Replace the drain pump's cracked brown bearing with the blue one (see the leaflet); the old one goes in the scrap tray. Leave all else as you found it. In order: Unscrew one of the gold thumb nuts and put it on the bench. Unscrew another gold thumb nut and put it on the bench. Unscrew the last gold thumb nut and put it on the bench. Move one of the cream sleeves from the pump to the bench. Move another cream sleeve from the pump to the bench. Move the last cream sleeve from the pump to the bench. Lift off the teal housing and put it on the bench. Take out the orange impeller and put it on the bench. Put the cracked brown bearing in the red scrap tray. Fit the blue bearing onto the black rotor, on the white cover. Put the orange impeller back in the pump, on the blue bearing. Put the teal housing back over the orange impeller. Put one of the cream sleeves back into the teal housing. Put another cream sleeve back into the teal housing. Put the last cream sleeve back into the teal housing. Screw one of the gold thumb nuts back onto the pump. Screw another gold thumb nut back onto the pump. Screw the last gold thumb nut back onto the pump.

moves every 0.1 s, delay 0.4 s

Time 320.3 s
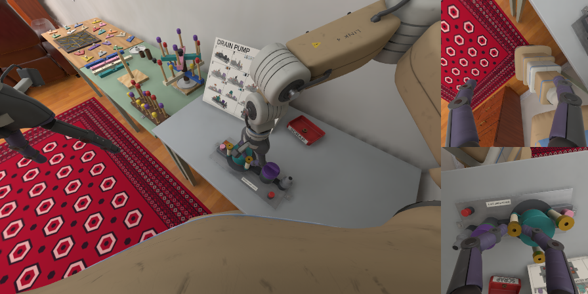C558 R522614310500600500434500575021t500481646i500518646e562521321 L423566289500600500599500515126t500575646i500426647e376487254

R498501503500442499500t500499500i500502500e520494497
R498501503500440499500t500498500i500502500
R498501502500440500500i500502500
R499502502499442500500e525496498
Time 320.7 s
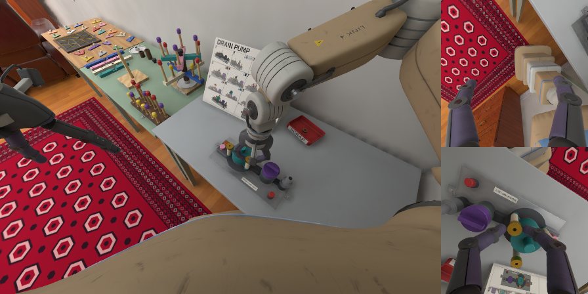C558 R522613310500600500400500507027t500478646i500521646e561519320 L423566289500600500599500515126t500575646i500426647e376487254

R499502503499441499500i500501500
R498501503500440499500
R498501503500441500500e522494497
R498501503500441500500
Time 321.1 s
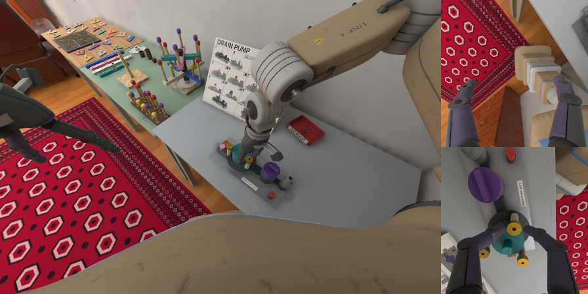C558 R522613310500600500431500428030t500476646i500523646e561517319 L423566289500600500599500515126t500575646i500426647e376487254

R498501502500440500500
R499501503500442500500
R499502503500442500500e520494497
R498502503500442500500
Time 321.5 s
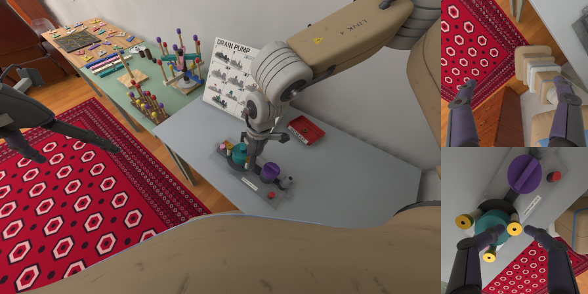C558 R522613310500600500513499401031t500476646i500524646e560515319 L423566289500600500599500515126t500575646i500426647e376487254

R498501502500441500500
R499501503500441500500
R499501503500442500500e521494497
R498501503500441500500
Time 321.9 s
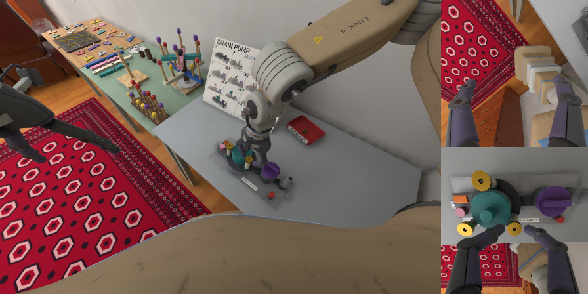C558 R522613310500600499584500446031t500476646i500524646e559513318 L423566289500600500599500515126t500575646i500426647e376487254

R499501502500441499500
R498502503500440500500
R498502503500442500500e521493498
R499502503500440500500
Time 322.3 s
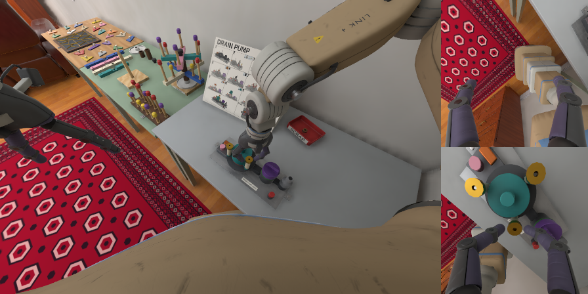C558 R522613310500600499596500529031t500476646i500524646e558511317 L423566289500600500599500515126t500575646i500426647e376487254

R499502503500441500500
R499504503500445500500
R498503503500465500500
R498502503500487499500
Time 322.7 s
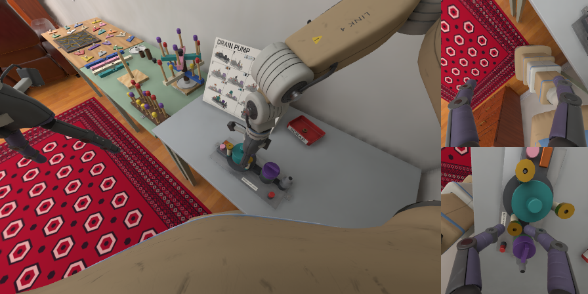C558 R522613310500600500537500593031t500476646i500524646e557509317 L423566289500600500599500515126t500575646i500426647e376487254

hold
hold
R498501502500502500500t500504500i500496500
R499501502500503501500
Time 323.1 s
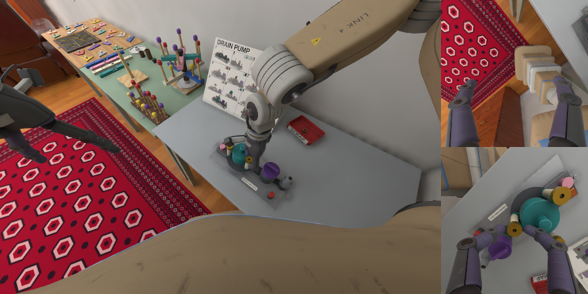C558 R522614310500600500485500599031t500476646i500524646e556509317 L423566289500600500599500515126t500575646i500426647e376487254

R499501503500503500500i500496500
R499501503500503500500t500504500i500496500
R498501503500505500500t500502500i500496499
R498502503500510500500t500508497i500488495e522497499
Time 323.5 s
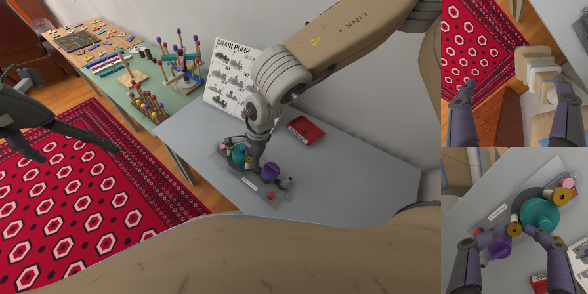C558 R522614310500600500487500599026t500479646i500521646e557509317 L423566289500600500599500515126t500575646i500426647e376487254

R498502503500528499500t500513494i500479491
R499501502500548499500t500515494i500477490
R499501502500556500500i500478491
R499501502500558500500e526502501
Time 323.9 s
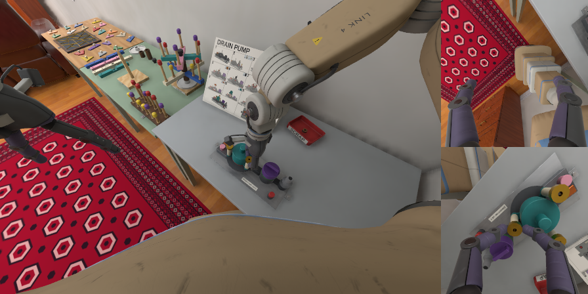C558 R522614310499600500496500600022t500481646i500519646e557509316 L423566289500600500599500515126t500575646i500426647e376487254

R499501503500558500500
R498501502500558500500
R498501502500558500500
R498501502500559500500e524502500
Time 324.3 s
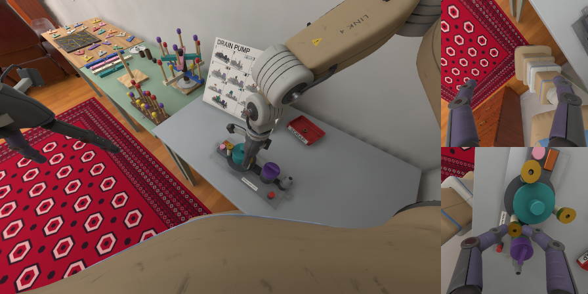C558 R522614310500600500567500574019t500482645i500518645e558511317 L423566289500600500599500515126t500575646i500426647e376487254

R498501502499558500500
R498501502499558500500
R498501502500559499500
R498501502500558499500e524502501
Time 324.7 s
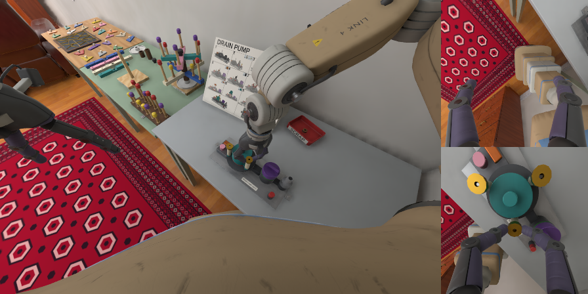C558 R522614310499600500600501496019t500482645i500518645e559512318 L423566289500600500599500515126t500575646i500426647e376487253

R498501502500559500500
R498501502500559500500
R498501503500559500500e526503500
R498501503499558500500
